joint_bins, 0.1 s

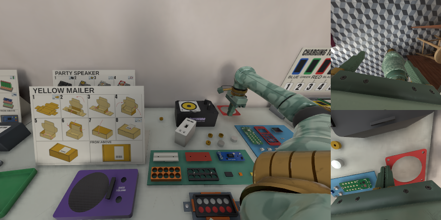R joints -31 76 57 77 120 -121 -31, 334 -697 872, 1 0 -100, 74 -67 1, 1. L joints 64 137 -55 135 139 -87 64, 239 479 958, 1 0 -100, 57 -82 1, 110. Torso joints 211. Base. Head -44 34. Camera 187 -62 1263, 60 -58 -56, -69 -72 0

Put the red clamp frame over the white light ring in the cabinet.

126 132 139 129 140 110 143 0 128 128 128 128 128 128 128 255 128 128 128 128 128 128
